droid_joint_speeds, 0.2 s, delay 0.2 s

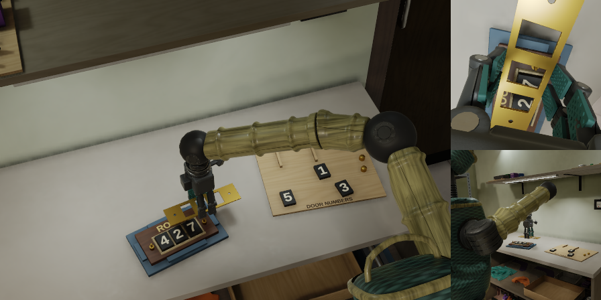R joints 113 0 60 77 -59 -69 -36, 786 200 923, 0 0 -100, -99 -17 0, 57. Torso joints 580. Camera -345 388 2471, 63 -15 -76, -26 -97 -3

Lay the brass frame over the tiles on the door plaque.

[-0.06, -0.21, 0.02, -0.10, 0.00, 0.02, -0.01, 0.58, -0.001]
